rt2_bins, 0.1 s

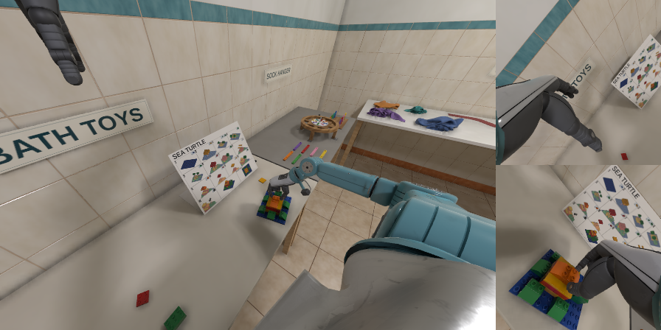R 409 -462 73, 1 0 -100, 89 46 0, 15, tips 14 26 124, 15 67 125, 7 45 63. L 472 -32 598, 0 0 -100, -100 0 0, 96, tips 15 12 123, 21 -106 124, 4 -106 125. Base. Camera 110 -55 634, 61 -50 -62, -63 -77 0

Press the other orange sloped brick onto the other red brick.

0 128 128 128 128 128 128 254 128 128 128 128 128 128 128 128 128 128 128 128 128 128 128 0 128 128 128 128 128 128 128 128 128 128 128 128
